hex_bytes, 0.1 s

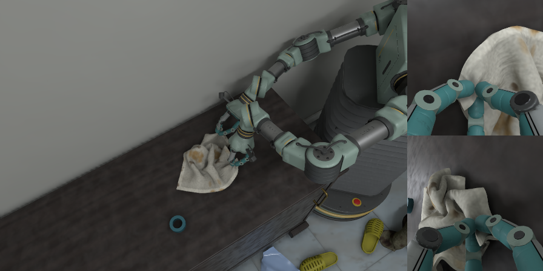R -23 1043 657, -69 56 -46, 46 83 32, 2, tips 0 -7 147, 9 3 149, -9 3 149. L 30 1040 508, -25 93 -27, -63 -37 -68, 4, tips 0 9 148, 9 -4 148, -10 -4 148. Camera 1908, -7 85 52, 100 9 0

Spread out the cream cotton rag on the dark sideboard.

8037AC7BE800800800EEF80080080080080080080080080080A8217A4800800800F6C800800800800800800800800800
